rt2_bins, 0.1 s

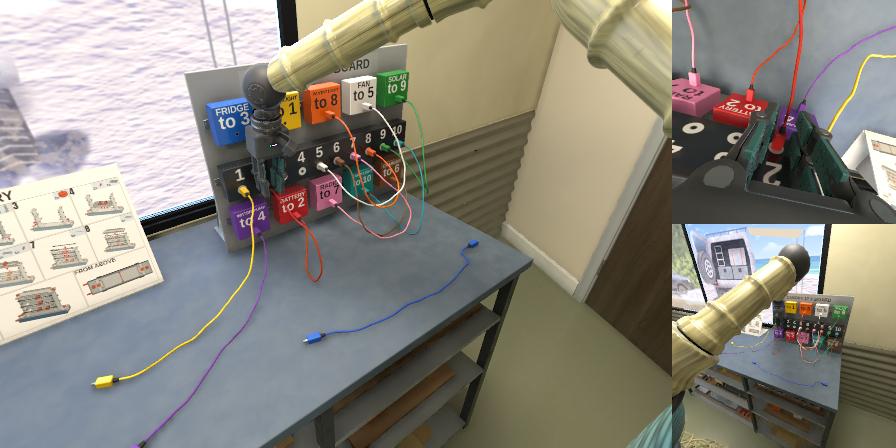R 911 -213 1058, 17 -1 -99, 11 99 0, 26. Camera 231 162 1439, 64 -54 -55, -66 -75 -3

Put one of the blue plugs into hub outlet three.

0 126 129 132 128 128 128 196
